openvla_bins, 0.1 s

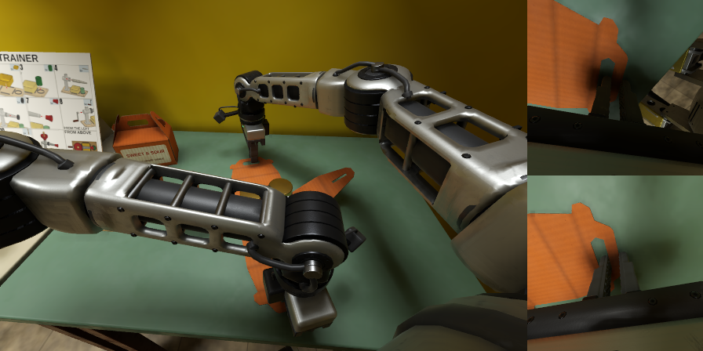R -31 -58 641, 0 75 67, -24 -65 73, 13. L 46 208 344, 0 74 67, 23 65 -72, 13. Base. Head -24 42. Camera 1197, 0 -75 -67

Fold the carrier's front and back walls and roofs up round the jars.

128 127 127 130 124 132 24 128 127 127 126 131 125 25 128 128 128 128 128
